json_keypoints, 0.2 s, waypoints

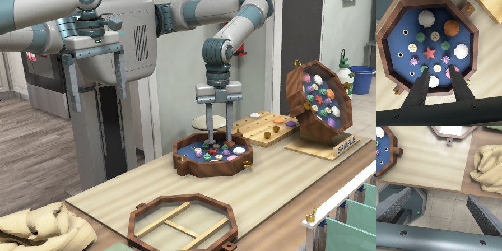R 463 -381 266, 0 0 -100, 0 -100 0, 128. L 593 -66 93, 1 0 -100, 64 77 1, 42. Base. Camera 1359 -962 566, -66 66 -34, 72 69 -5
{"right": {"points": [463.3, -381.1, 385.9, 463.1, -306.9, 266.0, 463.1, -454.9, 265.8]}, "left": {"points": [592.2, -66.4, 213.3, 612.9, -42.2, 93.4, 573.1, -90.1, 93.1]}, "base": [0.0, 0.0, 0.000]}

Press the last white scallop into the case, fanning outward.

{"right": {"points": [463.5, -380.4, 386.0, 463.2, -306.4, 266.0, 463.1, -454.4, 266.0]}, "left": {"points": [567.3, 0.6, 216.5, 584.4, 27.0, 96.6, 550.5, -25.2, 96.4]}, "base": [0.1, 0.0, -0.001]}
